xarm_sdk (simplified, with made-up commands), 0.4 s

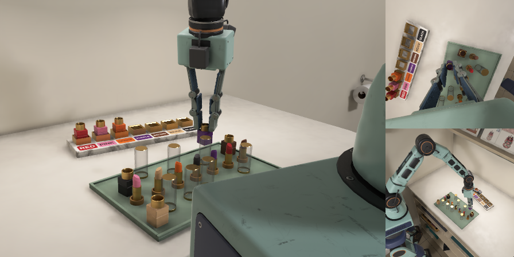R 551 -96 86, 12 -12 -99, -71 -70 0, 19. Camera -92 263 328, 84 -43 -34, -44 -90 4
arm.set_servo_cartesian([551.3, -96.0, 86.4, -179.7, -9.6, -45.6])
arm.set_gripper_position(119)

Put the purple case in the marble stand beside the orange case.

arm.set_servo_cartesian([633.4, -44.8, 97.2, -180.0, -10.0, -49.7])
arm.set_gripper_position(104)
